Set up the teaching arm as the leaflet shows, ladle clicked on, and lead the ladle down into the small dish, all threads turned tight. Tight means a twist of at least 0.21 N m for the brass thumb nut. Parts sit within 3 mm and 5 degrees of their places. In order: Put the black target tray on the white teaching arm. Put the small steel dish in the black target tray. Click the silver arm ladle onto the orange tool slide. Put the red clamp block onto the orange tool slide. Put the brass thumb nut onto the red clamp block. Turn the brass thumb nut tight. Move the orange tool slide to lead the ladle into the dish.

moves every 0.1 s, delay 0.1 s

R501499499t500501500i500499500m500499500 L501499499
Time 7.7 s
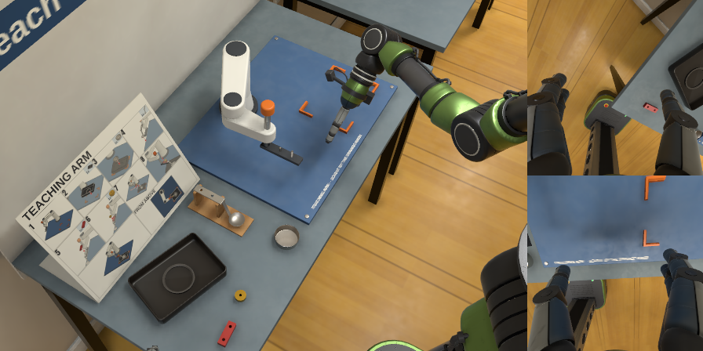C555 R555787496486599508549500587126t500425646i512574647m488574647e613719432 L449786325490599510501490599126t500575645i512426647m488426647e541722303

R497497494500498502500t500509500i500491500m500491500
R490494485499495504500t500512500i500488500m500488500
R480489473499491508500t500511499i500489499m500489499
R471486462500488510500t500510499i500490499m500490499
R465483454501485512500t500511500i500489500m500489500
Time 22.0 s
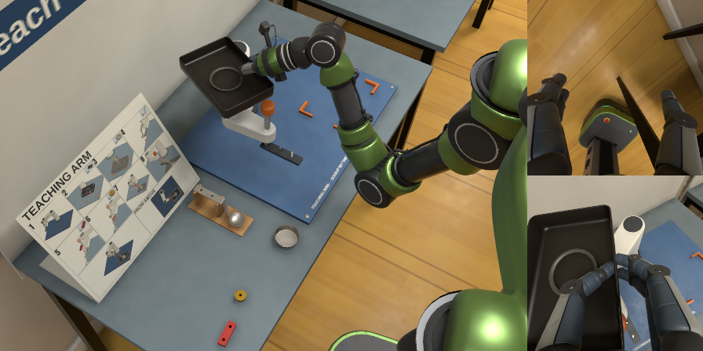C555 R498742501459568560585504553000t500494644i512507646m488508646e572772438 L439840301488599508481490598126t500575645i512426647m488426647e533776298

R544507537500524501500
R546512536499524501500
R547516536499524500500
R549523535499524500500
R550528533500523499500
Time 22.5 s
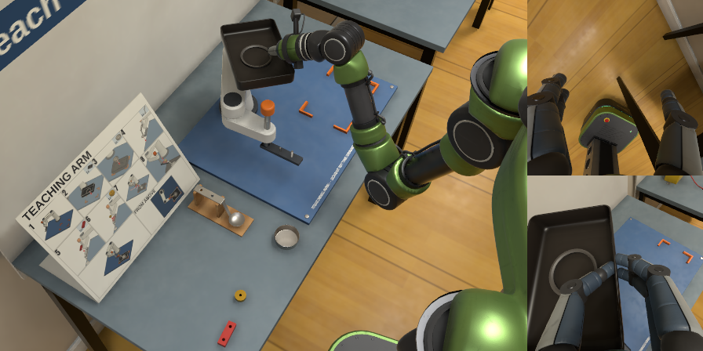C555 R518747518483569570598505519000t500494644i512507646m488508646e578774438 L439840301488599508481490598126t500575645i512426647m488426647e533776298

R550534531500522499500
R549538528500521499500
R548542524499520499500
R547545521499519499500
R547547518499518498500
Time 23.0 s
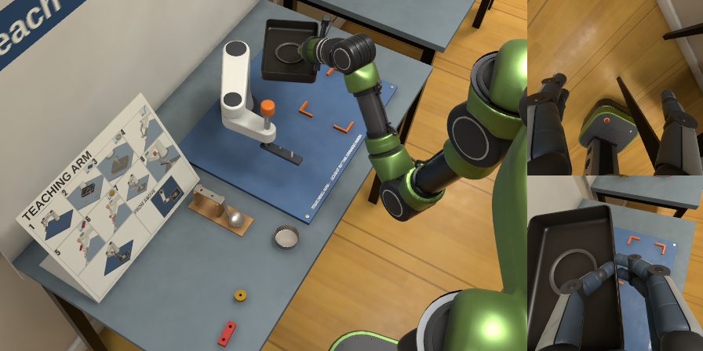C555 R539763531507570571599503487000t500494644i512507646m488508646e587778432 L439840301488599508481490598126t500575645i512426647m488426647e533776298

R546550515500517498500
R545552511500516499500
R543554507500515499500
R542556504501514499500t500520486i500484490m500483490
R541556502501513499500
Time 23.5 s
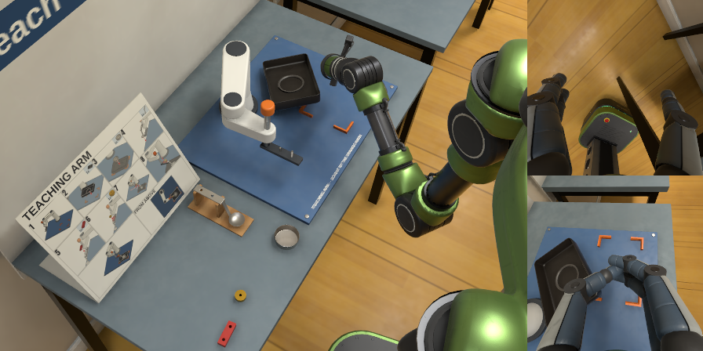C555 R559785537525571566593501463000t500503639i512500642m488500642e595781423 L439840301488599508481490598126t500575645i512426647m488426647e533776298

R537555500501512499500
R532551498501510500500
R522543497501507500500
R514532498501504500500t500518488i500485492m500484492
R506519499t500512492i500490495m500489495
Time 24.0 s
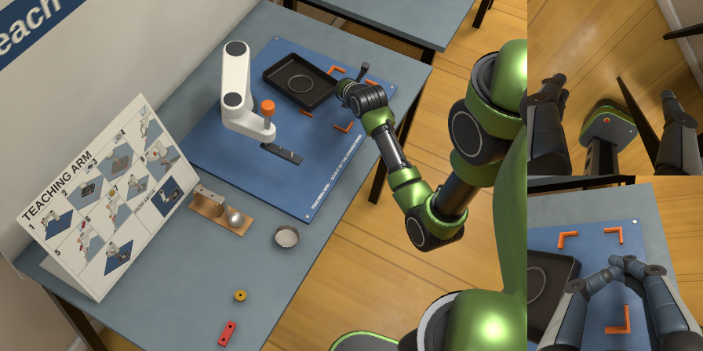C555 R573807537536570562586501449000t500503640i512500642m488500643e600782414 L439840301488599508481490598126t500575645i512426647m488426647e533776298

Rt500507495i500494497m500494497
Rt500502499i500498500m500498499
Rt500497501i500503502m500503501
R501499499t500492503i500507503m500506502
R500498500500499500500
R496495505499495499500t500489503i500509502m500508502
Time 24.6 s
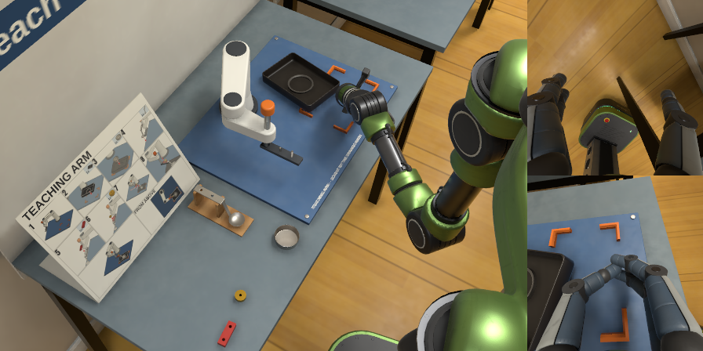C555 R574811537536569562586501449000t500500641i512503645m488504645e600782413 L439840301488599508481490598126t500575645i512426647m488426647e533776298

R491490511498489498500t500482504i500515503m500514503
R485485519496481497500t500479504i500518503m500517503
R481481524495474496500i500512501m500512501
R478481527495469497500i500506500m500506500
R478482529496467498500t500498500
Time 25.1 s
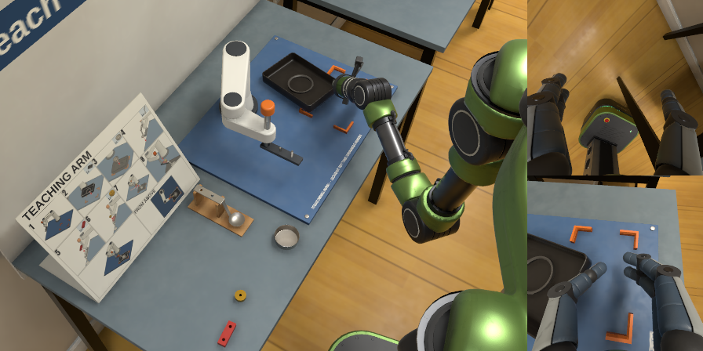C555 R568806543524571566595495470025t500478645i512520648m488520647e598781419 L439840301488599508481490598126t500575645i512426647m488426647e533776298

R478485529496466500500i500500499
R478487530497465501500t500501500m500499499
R479491530497465502500
R481494530497465502500i500499500m500499500
R482495529498466502500
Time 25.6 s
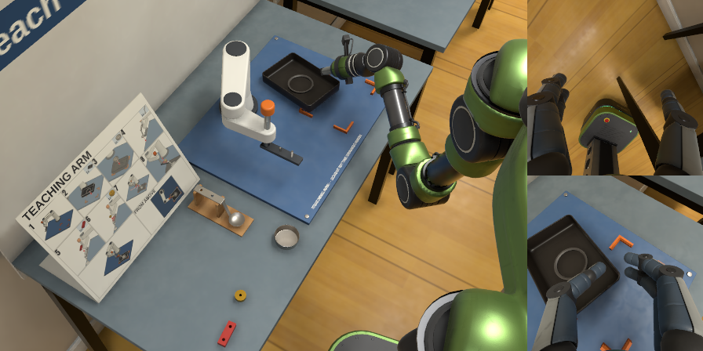C555 R557801556490574566598495522025t500478645i512521647m488520646e596777438 L439840301488599508481490598126t500575645i512426647m488426647e533776298

R484494527498466502500t500501500m500499500
R486494522499468503500i500499500
R488495518499472503500
R491500512500479502500
R494505507500487502500
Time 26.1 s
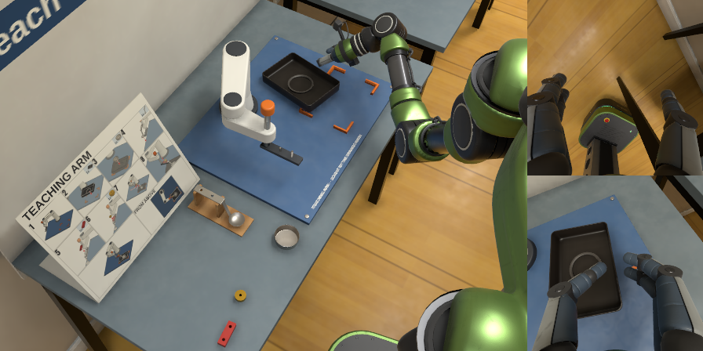C555 R549799566459575552577498564023t500479645i512520647m488520647e596766461 L439840301488599508481490598126t500575645i512426647m488426647e533776298

R497505502500494501500
R499503500
R500500499
hold
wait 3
R500499498
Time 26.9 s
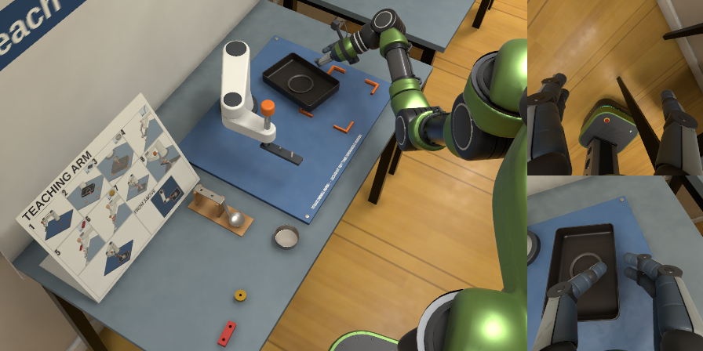C555 R548801568454574548572499570023t500479645i512520647m488520647e596762467 L439840301488599508481490598126t500575645i512426647m488426647e533776298

hold
hold
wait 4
R499509500
R497520502
R495529504
